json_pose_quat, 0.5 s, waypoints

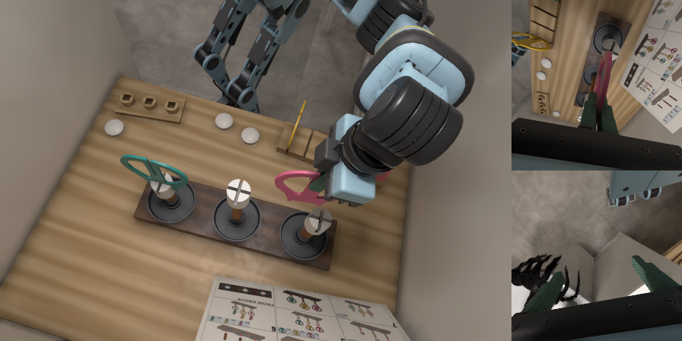R 255 -338 399, 0 0 -100, 0 100 0, 110. L 431 677 355, 13 -17 -98, 77 64 -1, 5. Base. Camera 650 724 834, -30 -24 -92, -75 66 7
{"right": {"position": [0.255, -0.338, 0.399], "rotation": [0.000, 0.001, 1.000, 0.000], "gripper": 0.110}, "left": {"position": [0.431, 0.677, 0.355], "rotation": [0.096, 0.422, 0.900, -0.050], "gripper": 0.005}, "base": [0.000, 0.000, 0.000]}

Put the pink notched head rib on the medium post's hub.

{"left": {"position": [0.458, 0.688, 0.355], "rotation": [0.094, 0.493, 0.863, -0.049], "gripper": 0.000}}
